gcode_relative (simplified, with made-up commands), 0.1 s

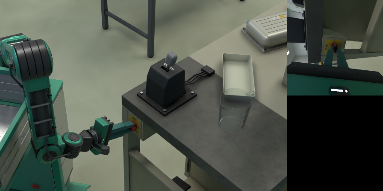R 164 -519 766, 76 -54 -35, -28 21 -94, 14. Camera -1023 -811 2055, 72 14 -68, 21 -98 1

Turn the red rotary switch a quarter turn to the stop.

G91 G1 X0.0 Y0.0 Z0.0 A0.0 B0.0 C0.0 S28.8
